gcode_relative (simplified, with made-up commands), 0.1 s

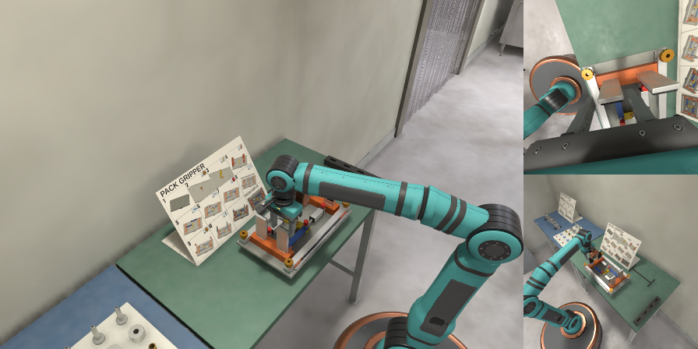R 497 143 195, 0 0 -100, 100 -1 0, 58. Base. Camera -21 850 1130, 50 -59 -63, -77 -63 -2

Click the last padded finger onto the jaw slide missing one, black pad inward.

G91 G1 X-1.4 Y-6.2 Z18.0 A0.0 B0.0 C0.0 S65.6
